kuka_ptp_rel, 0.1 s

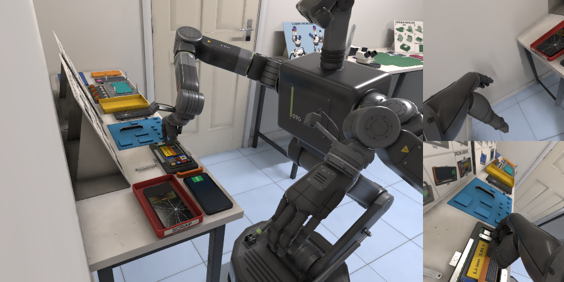R joints 120 41 -120 114 -98 103 -10, 461 -276 820, 14 -2 -99, -13 -99 0, 0, tips 17 35 107, 19 53 108, 6 44 71, -10 40 63, -21 40 57. L joints 68 68 -32 128 68 -95 47, 453 302 939, 0 0 -100, -100 0 0, 96, tips 15 12 123, 21 -106 124, 4 -106 125, -13 -107 122, -28 -104 102. Torso joints 173. Base. Camera 815 553 1341, -47 -73 -49, -85 52 6

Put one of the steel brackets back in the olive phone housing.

R: PTP_REL {A1 -0.12, A2 -0.02, A3 -0.05, A4 -0.04, A5 -0.11, A6 -0.09, A7 0.04}
